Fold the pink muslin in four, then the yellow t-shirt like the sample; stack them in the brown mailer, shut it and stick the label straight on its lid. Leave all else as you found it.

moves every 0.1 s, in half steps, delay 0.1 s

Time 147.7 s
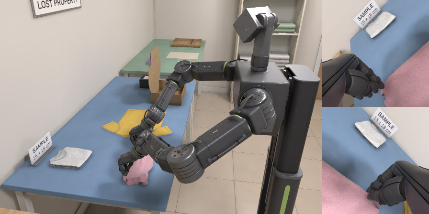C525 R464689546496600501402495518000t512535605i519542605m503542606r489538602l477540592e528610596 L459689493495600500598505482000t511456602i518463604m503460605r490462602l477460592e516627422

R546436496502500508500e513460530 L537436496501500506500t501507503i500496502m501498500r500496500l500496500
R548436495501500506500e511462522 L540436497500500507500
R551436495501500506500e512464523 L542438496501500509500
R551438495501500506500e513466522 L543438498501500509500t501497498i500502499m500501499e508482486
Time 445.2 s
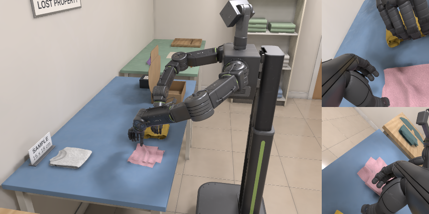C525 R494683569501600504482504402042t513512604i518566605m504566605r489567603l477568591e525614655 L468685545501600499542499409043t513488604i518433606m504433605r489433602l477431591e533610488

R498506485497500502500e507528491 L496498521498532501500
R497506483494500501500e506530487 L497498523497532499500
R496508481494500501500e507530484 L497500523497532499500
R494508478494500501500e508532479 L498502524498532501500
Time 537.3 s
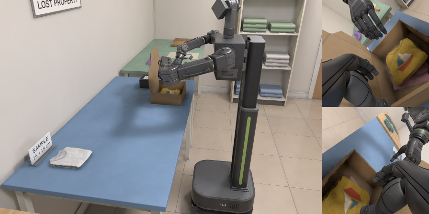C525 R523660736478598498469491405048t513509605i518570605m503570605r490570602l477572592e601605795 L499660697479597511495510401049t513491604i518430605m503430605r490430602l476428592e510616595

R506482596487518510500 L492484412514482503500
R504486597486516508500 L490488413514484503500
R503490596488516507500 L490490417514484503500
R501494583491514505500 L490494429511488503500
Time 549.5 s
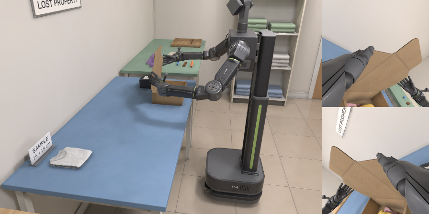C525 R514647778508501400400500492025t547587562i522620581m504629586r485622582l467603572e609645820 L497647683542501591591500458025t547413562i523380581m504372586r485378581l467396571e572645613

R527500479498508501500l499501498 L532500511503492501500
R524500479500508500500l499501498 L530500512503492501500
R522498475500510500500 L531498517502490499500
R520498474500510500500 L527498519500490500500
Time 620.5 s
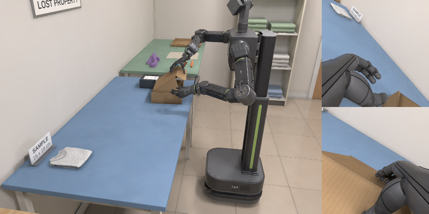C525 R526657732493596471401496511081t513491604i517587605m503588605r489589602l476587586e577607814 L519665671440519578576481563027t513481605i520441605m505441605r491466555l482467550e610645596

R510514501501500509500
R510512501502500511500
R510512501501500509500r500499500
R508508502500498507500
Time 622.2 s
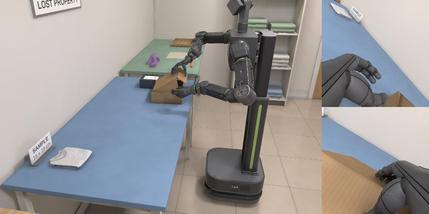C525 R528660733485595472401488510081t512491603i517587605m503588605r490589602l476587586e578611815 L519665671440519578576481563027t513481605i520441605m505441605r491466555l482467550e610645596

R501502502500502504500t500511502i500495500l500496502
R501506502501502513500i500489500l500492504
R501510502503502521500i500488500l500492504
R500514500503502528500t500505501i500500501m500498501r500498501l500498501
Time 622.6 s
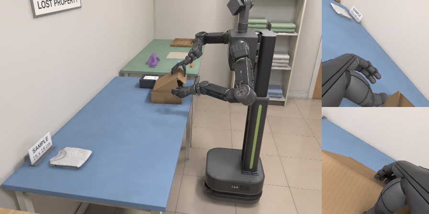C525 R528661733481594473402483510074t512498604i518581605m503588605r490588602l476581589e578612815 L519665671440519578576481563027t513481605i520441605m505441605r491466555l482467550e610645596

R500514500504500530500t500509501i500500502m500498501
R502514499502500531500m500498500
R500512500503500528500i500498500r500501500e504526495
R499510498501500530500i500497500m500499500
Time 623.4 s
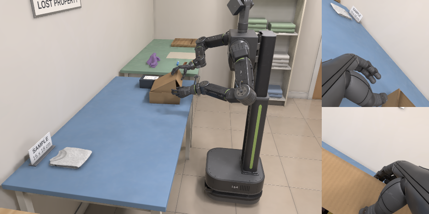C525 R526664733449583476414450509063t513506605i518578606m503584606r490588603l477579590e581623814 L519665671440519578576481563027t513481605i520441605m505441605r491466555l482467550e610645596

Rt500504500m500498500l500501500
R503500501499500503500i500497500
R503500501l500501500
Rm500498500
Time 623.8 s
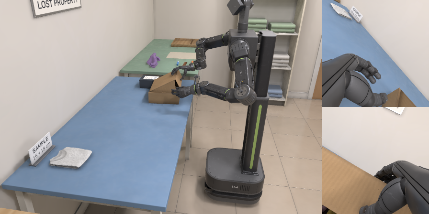C525 R526665733446581477416446509060t513508605i518578606m503582606r490588603l477578591e581625814 L519665671440519578576481563027t513481605i520441605m505441605r491466555l482467550e610645596

Rt499504500l500499500
Ri500497500
Rm500499500
Rt500504499l500501500
Ri500497500m500499500
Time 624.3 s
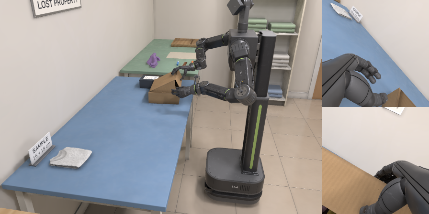C525 R526665733446581476416446509058t513508605i518577606m503581606r490588603l477576591e581625814 L519665671440519578576481563027t513481605i520441605m505441605r491466555l482467550e610645596

Rt500505500l499500500
Rt500506500i500495500m500497500
Rl500499500 L500496500499502503500
Rl500499500 L498494501497504502500
Ri500495500l500499500 L494492501493508504500
Rt499506499m500498500l500498500 L489490502490510506500
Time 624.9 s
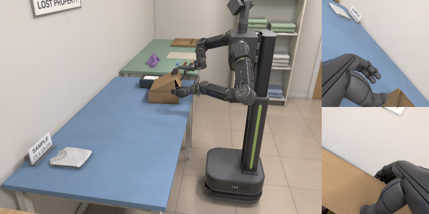C525 R526665733446581476416446509056t513509605i518576605m503579606r490588603l477575591e581625814 L518665671441519578577482562027t513481605i520441605m505441605r491466555l482467550e610644596

L485488502486514508500
Rt499506499i500495500m500497499 L481486504485516509500
Rm500497500l500498501 L480484505483518510500
L476484507479522512500
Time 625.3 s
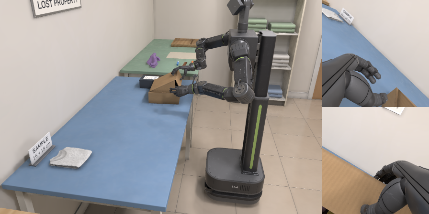C525 R526665733446580476416446509053t513511604i518575605m503578605r490588603l477574591e581625814 L516663672446522581582490557027t513481605i520441605m505441605r491466555l482467550e606641594

Rt500503500r500501500 L473484509478524513500
Rt500502500l500501500 L469482511474528515500
Rt500501500i499498500 L468484512472528516500
Rt499500500r500501500 L468484512472528516500e449460493
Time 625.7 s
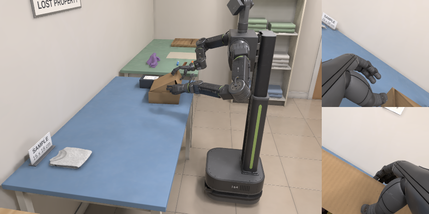C525 R526665733445580477416446509051t513512604i518573605m503577605r490588603l477573592e581625814 L511661674456529585589504545027t513481605i520441605m505441605r491466555l482467550e600637593

L466484513472530516500e447460497
Ri500499500 L466486513472530516500e446460499
R501500502 L465488516472530516500e448466503
Rt500500501 L466490518471528515500
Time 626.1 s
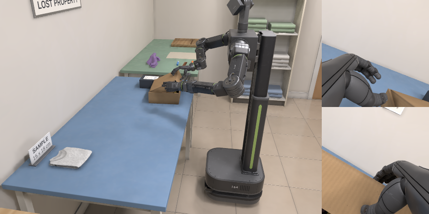C525 R526665733446581477416446509052t513511604i517573605m503576606r489590603l477574592e581625814 L505659676468540586595519526027t513481605i520441605m505441605r491466555l482467550e591630592

L466490518471528515500
L465490519472528516500
L466492520472530516500
Rt499501499 L464494521471530517500
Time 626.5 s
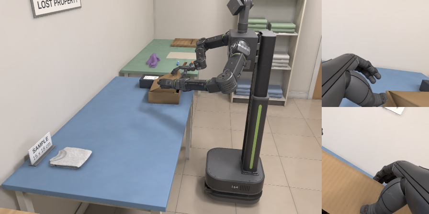C525 R526665733446581477416446509052t513510605i517573605m503576606r489590603l477574592e581625814 L499658679479552583595531505027t513481605i520441605m505441605r491466555l482467550e582625594

L465494523471530517500
L464496526471528517500
L466498532472528516500e445480533
L466500541471528515500e445490540
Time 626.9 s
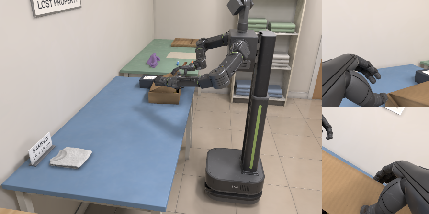C525 R526665733446581477416446509052t513510604i517573605m503576606r489590603l477574592e581625814 L492658683487564576590540482027t513481605i520441605m505441605r491466555l482467550e572620598

Rt500501500 L468504547470528516500e443494545
L467508554470528516500e439498555
L469510561471528517500e440498559
L468512568472528516500e439498566
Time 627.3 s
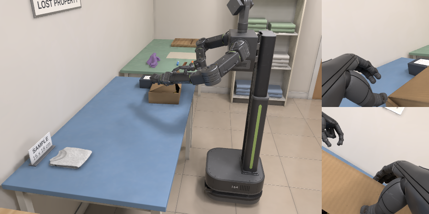C525 R526665733446581477416446509052t513510604i517573605m503576606r489590603l477574592e581625814 L486659691493575566580543459027t513481605i520441605m505441605r491466555l482467550e563619605

L468512572472530516500
L472514577472530516500
Rm500501500 L471516580472528516500
L473518584472528516500
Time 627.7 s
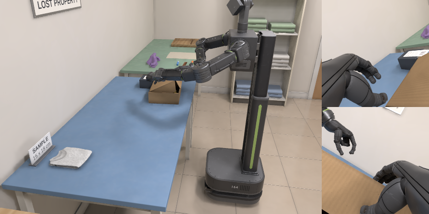C525 R526665733446581477416446509052t513509604i517573605m503576606r489590603l477574592e581625814 L481662703497585553567542438027t513481605i520441605m505441605r491466555l482467550e552619618

L472520586471528517500
L473522588474528518500
L474526592475526517500e462500625
L474528601478522513500
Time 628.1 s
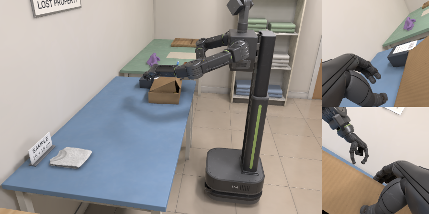C525 R526665733446581477416446509053t513509604i517573605m503577606r489590603l477574592e581625814 L475666717496592539550536421027t513481605i520441605m505441605r491466555l482467550e544620635

L477532602479518512500
L485538593481516511500
L493544574486512511500
L499546549492508507500
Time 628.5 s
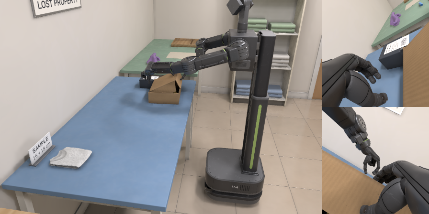C525 R526665733446581476416446509053t514510604i518573605m503577606r489590603l477574592e581625814 L471672734494596528536528411027t513481605i520441605m505441605r491466555l482467550e540621660

L505548527
L508546514
L510540506e524508576
L510524501e518502554
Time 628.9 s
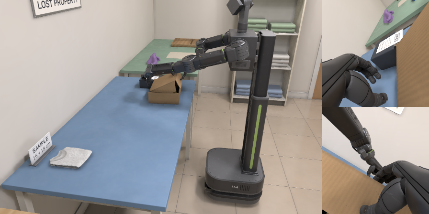C525 R526665733446580476416446509053t514510604i518573605m503577606r489590603l477574592e581625814 L470681741492597525532526409027t513481605i520441605m505441605r491466555l482467550e544624678

hold
hold
hold
hold
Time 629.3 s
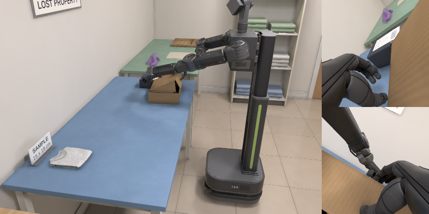C525 R526665733446580476416446509053t514510604i518573605m503577606r489590603l477574592e581625814 L471684742492597525532526409027t513481605i520441605m505441605r491466555l482467550e546624685

hold
R502500496501500506500 L505496497e494508462
R504502495502500511500 L511496496e485514428
R506504494502500515500e511530496 L518500492e484516419
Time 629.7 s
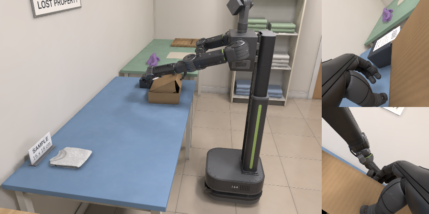C525 R526665733444580477417445509053t514510604i518573605m503577606r489590603l477574592e581625814 L470684742491597524533526409027t513481605i520441605m505441605r491466555l482467550e545625684

R508502493502500515500t499496500l500501500e517536497 L522500489e489512434
R509502495501502518500e519538496 L520496490e494508455
R510502497501500518500t499501500e516532495 L519496493
R509502495500500516500t500499500e516532495 L518496494500500500500
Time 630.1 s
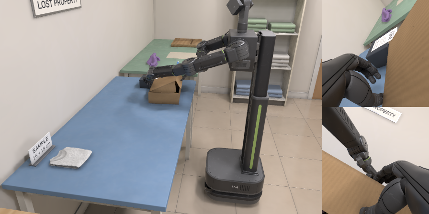C525 R527665732437575478423437509056t513506604i517573605m503577606r489590603l477575592e584630813 L473684740492597524533526409026t511480604i520441605m505441605r491466555l482467550e543627671

R509502495500500516500t499499500i500501500m500497500r500484499e516532495 L518498494
R506502494502500515500e516530495 L518498494
R504504495503500512500t500499500r500489499 Lt503501500
hold
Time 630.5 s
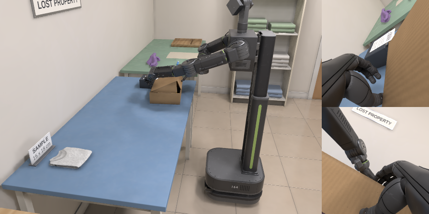C525 R528665732431569478428431508056t513505604i517573605m503574606r490575602l477575592e586636813 L475684740492597524533526409026t511479604i520441605m505441605r491466555l482467550e542627665

R502500499 Lt504502500
Rt500501501 Lt504502501
Lt505502501
Lt505502501
hold
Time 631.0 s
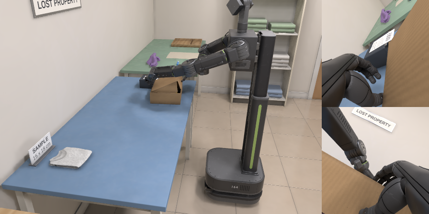C525 R528665731430568479430429508057t513504605i518574605m503574606r490574602l477575592e587637812 L476684739492597524532526409026t511480604i520441605m505441605r491466555l482467550e542627664

Rt499502500
Lt504502500
R502500499500500500500
R501500497501500497500 L506498499
R499500498500500496500e504504500 L510498497t504502500
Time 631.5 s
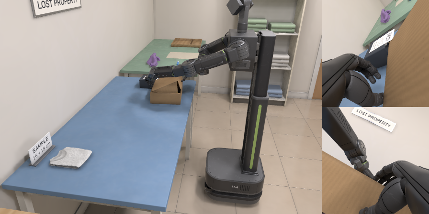C525 R528666731430568479429430508057t513505605i518574605m503574606r490574602l477575592e587637812 L476684739492597524532526409026t512480604i520441605m505441605r491466555l482467550e542627664

R498500497500500493500e507508500 L512498497
R497502499499500491500t499503499e510510501 L512498497
R497502499499500491500 L512498497
R497502499499500491500e507510500 L514498496t504502501
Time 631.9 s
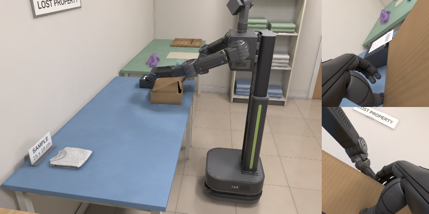C525 R528666731433571478426433508057t512504604i518574605m503574606r490574602l477575592e588638812 L477684739492597524532526409027t513480604i520441605m505441605r491466555l482467550e542627662

R496502498499500491500 L514498496
R496502498499500491500e508512498 L514498496
R498502497499500494500t500504501 Lt504503500
hold
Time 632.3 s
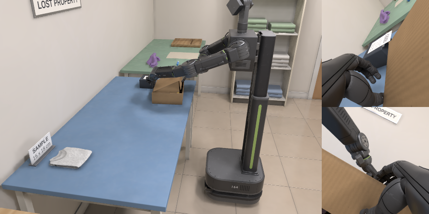C525 R527666731438575478422438508057t512504604i518574605m503574606r490574602l477575592e589639813 L479684739492597524532526409027t512480605i520441605m505441605r491466555l482467550e542627660

hold
hold
hold
R500502500500500500500t501504500
R500506500501500497500 Lt505502500
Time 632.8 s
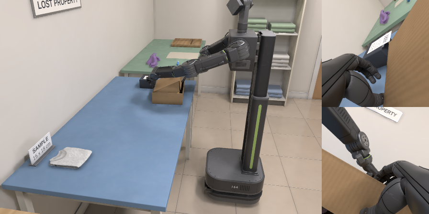C525 R527667731439576477421439508056t512505604i518574605m503574606r490574602l477575592e590640812 L479684739492597524532526409027t512481604i520441605m505441605r491466555l482467550e542627659

R500512500500500496500
R499514498500500496500
R499514498500502496500
R501514497499502494500 Lt504502501
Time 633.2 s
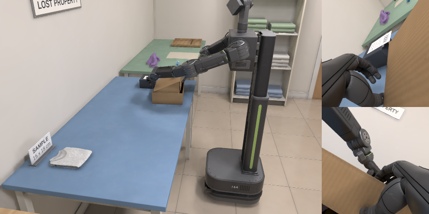C525 R528669731441578477419441508055t513506604i518574605m503574606r490574602l477575592e590640813 L479684739492597524532526409027t513480604i520441605m505441605r491466555l482467550e542627659

R501514497499500494500t500502501m500499500
R500514500499500494500
R500514500500500493500
R500514500500500493500
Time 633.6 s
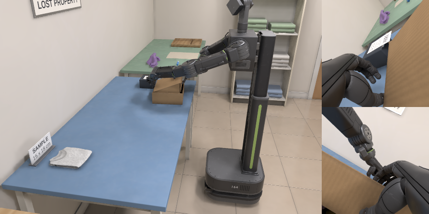C525 R528671731444580477417445509057t512504605i518574605m504574605r490574602l477575592e590641812 L479684739492597524532526409027t513481605i520441605m505441605r491466555l482467550e542627659

R499514498500500493500t500505500 Lt504501500
R499516498499500494500r500499501
R499516498499500494500t500507500m499498500r500498501
R500514500499500494500m499497500
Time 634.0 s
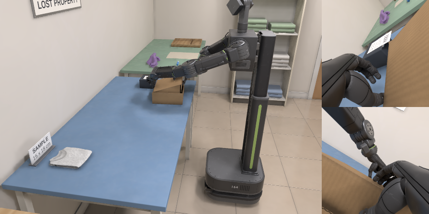C525 R528673731447582477415448509059t512502605i518574605m504575605r490575602l477575592e590641812 L479684739492597524532526409027t513480605i520441605m505441605r491466555l482467550e542627659

Rt501508500
R500506500t501509500m500497500
hold
Rt501509499m500496500r499498500
Rt501510499
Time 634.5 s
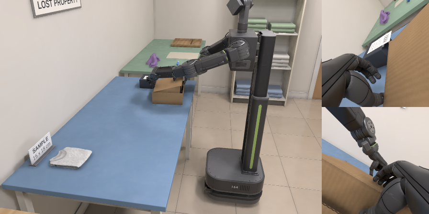C525 R528674731449582477414449509058t513503604i518574605m504575605r490574602l477575592e590641812 L479684739492597524532526409027t513480605i520441605m505441605r491466555l482467550e542627659

R502502499500500496500t500503500i500506500m499503500r499505500l500506498
R502502499499500487500t500496502i500512500m499511500r499512500l501507497
R502498499498500480500t500490501i500514499m499514500r500517499l500511495
R504496500498500478500t500490499m500513500r500512499
R506494499498500478500t500493498m501506500r501504500l499506497e483476503
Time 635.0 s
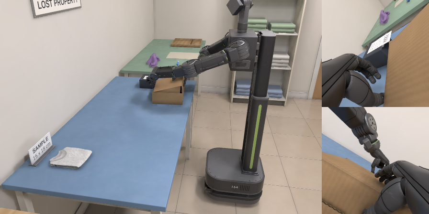C525 R528675731455586476411456509080t513495605i518588605m503587605r489589602l477584588e590640812 L479684739492597524532526409027t514481605i520441605m505441605r491466555l482467550e542627659

R508494498498500478500m501501500
R508494498498500478500 Lt501500500
R508494498498500478500 Lt500500499
R508492498498500478500 Lt499500500
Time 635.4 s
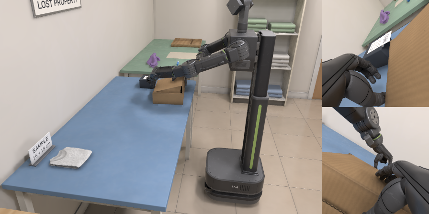C525 R529674731467591475406469510081t513489603i518589604m504590605r490590602l477588586e587637812 L479684739492597524533526409028t516481605i520441605m505441605r491466555l482467550e542626659

R508492498497500476500 Lt498500500
R509492499497500476500 Lt498500500
R509494499498500478500r500498500 Lt498499500
R509496499498500480500
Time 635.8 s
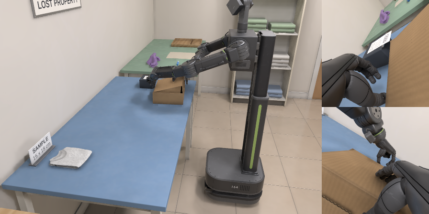C525 R531673730480594473402483510081t513489603i518589604m504591605r490592602l477588586e585634812 L479684739492597524533526409027t514481604i520441605m505441605r491466555l482467550e542626659

Rr499497500
Rm499497501r499497501
Rm499496501
hold
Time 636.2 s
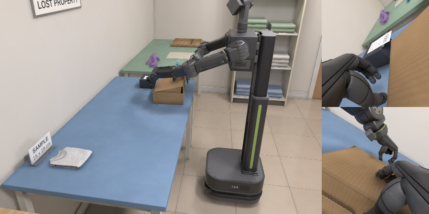C525 R532673730487595473401489510081t513489603i518589604m504592605r489591602l477588586e584632813 L479684739492597524533526409027t513480604i520441605m505441605r491466555l482467550e542626659

R502500499m499496501r500497501
hold
R502502499m499495500
R504508500
R504512500
R504514500m500497501
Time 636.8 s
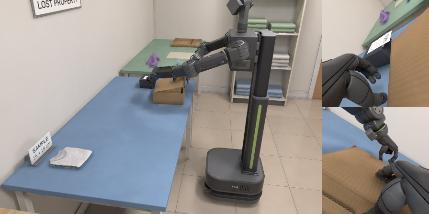C525 R532673730487595473401489510081t513489603i518589604m503589605r489589602l477588586e584633812 L479684739492597524533526409027t513480604i520441605m505441605r491466555l482467550e542626659

R503514498
R503514498m500498501
R503514498m500499501r500501500e499502498
R503514498e497500499
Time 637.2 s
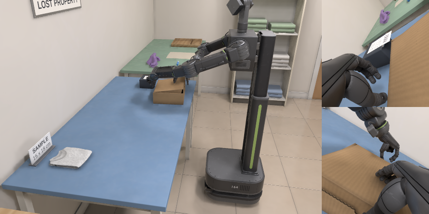C525 R532676730487595473401489511081t513489603i518589604m503588605r489589603l477588586e585634812 L479684739492597524533526409027t513480604i520441605m505441605r491466555l482467550e542626659

R503514498
R502514499m501500500
R503514498
R504516500m500501500
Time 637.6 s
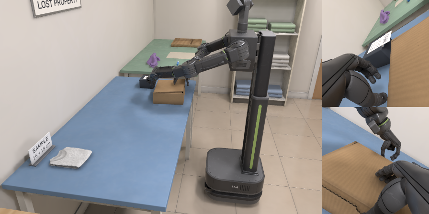C525 R532678730486595473401489511081t513489603i518589604m503588606r489590602l477588586e585634812 L479684739492597524533526409027t513480604i520441605m505441605r491466555l482467550e542627659

R504516500m500501500
R503514501
R502508499
hold
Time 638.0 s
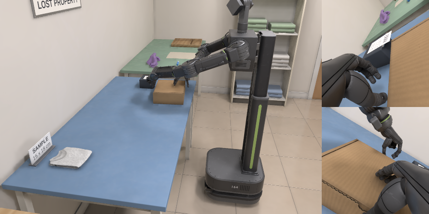C525 R533680730486595473401489510081t513489603i518589604m504590605r490590602l477588586e586636812 L479684739492597524533526409027t513480604i520441605m505441605r491466555l482467550e542627659

hold
R502492499m499500500 L501486497
R502480499 L500472496
R501466502 L499452491
